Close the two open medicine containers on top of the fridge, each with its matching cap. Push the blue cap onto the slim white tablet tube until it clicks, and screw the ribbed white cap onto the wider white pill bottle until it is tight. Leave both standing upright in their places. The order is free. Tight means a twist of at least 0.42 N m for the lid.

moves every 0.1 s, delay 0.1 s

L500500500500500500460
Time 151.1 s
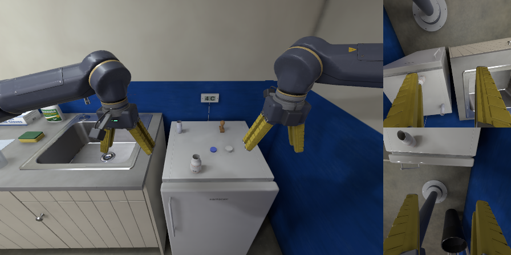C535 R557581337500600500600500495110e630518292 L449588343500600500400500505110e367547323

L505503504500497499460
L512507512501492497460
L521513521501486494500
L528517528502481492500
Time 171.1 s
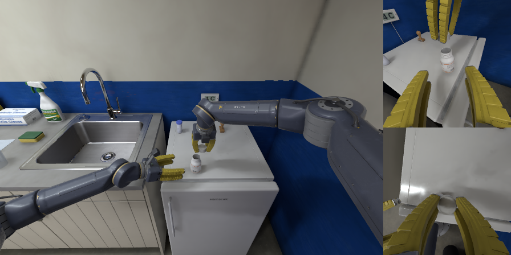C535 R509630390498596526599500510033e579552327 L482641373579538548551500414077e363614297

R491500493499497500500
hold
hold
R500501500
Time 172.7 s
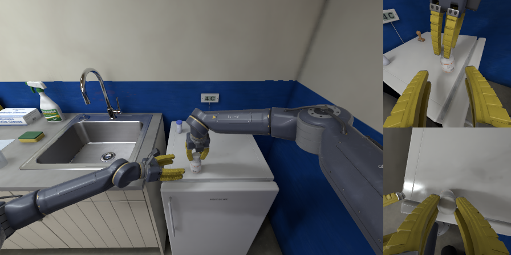C535 R503637386496597525599500515033e577557327 L482641373579538548551500414077e363614297

hold
R500501500
R500504500
R500506500
R500507500
R500506500
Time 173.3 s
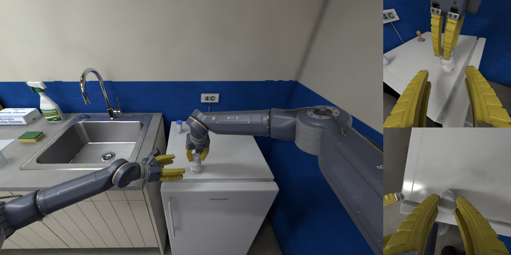C535 R503639386496597525599500515033e577558327 L482641373579538548551500414077e363614297

R500508500500502500500
R501508500500511500500
R501508500500523500500
R501508501500537500500
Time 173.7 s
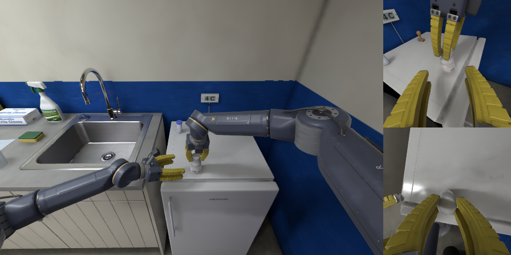C535 R503639386497597526600500509033e576558328 L482640373579538548551500414077e363614297

R501508500499548500500
R501508500499554500500e470511503
R501508500500555500500e469513502
R501508499500555500500e469513501
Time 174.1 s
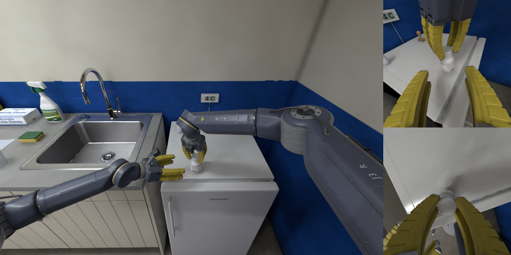C535 R504639386513597522585500448033e566559329 L482641373579538548551500414077e363614297

R501508499500555500500e470513500
R501508499500554500500e472515499
R501508499500554500500
R501508499500555500500
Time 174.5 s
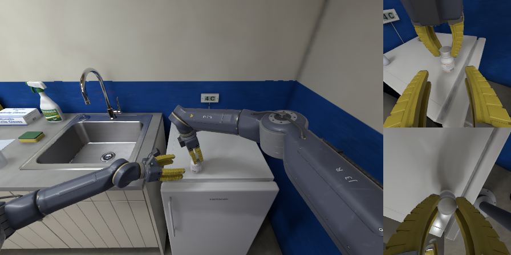C535 R504639386525597506523500403033e554563329 L482640373579538548551500414077e363614297

R501508499500555500500 L501501501
R500508498500554500500 L505504503
R500508498500555500500 L509507506500499500500
R500508498500555500500 L514511508
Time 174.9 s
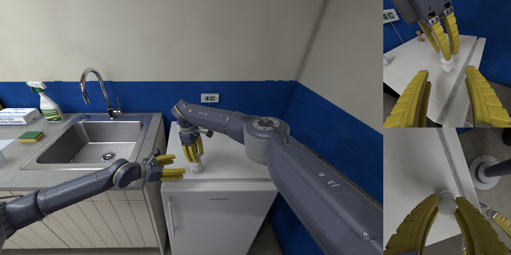C535 R504639386522597487447500415033e545567328 L483641374579538548551500414077e364614298

R500508498499554500500 L518513510500498500500
R500508498499554500500 L521514511
R500508499499554500500e522519500 L520514512500498500500
R500508499499553500500e530522499 L519513512
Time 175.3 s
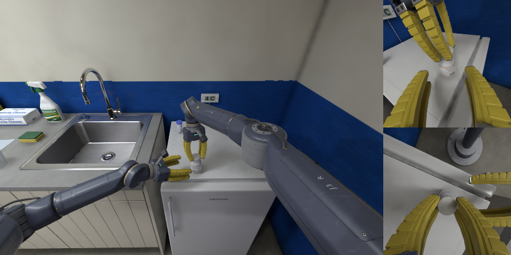C535 R503639386506597475403500478033e545571328 L490646377579538549553500415077e372622300

R500508499499552500500e534524498 L520512512
R500508499500543500500 L520511513500499500500
R500508499500532500500 L520511513
R501508499499523500500 L518510512
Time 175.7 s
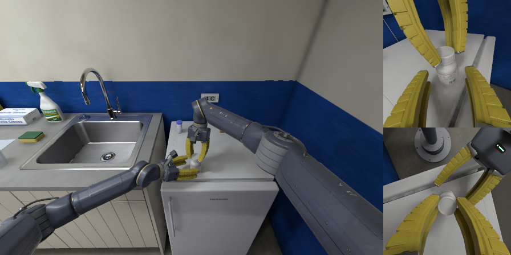C535 R503640386488597478411500546033e558578327 L498651383578537550554500416077e381627304

R501508499499519500500 L515508511
R501508499499512500500 L509505506
hold
hold
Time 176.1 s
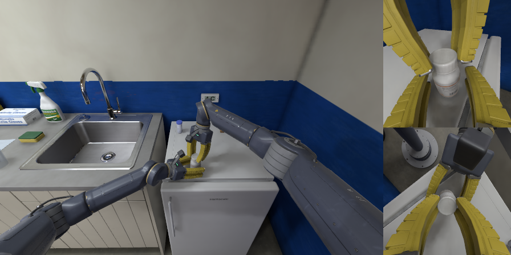C535 R503640386482597481427500568033e563582326 L505655387578537550554500416077e388630307

hold
L500500501500500500460
L500500501500500500460
L500500501500500500460
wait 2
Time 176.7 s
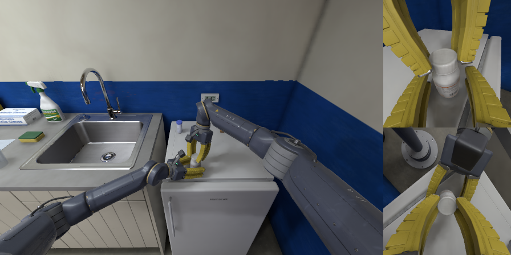C535 R503640386482597481427500569033e564582326 L505655387578537551555500416077e389630307

L500500500500500500460
L500500500500500500469
hold
hold
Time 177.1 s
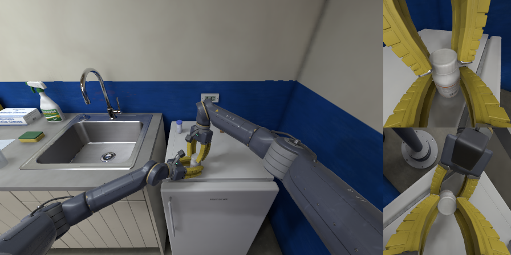C535 R503640386482597481427500569033e564582326 L505654387578537551555500416049e389630306

L501501501
hold
hold
hold
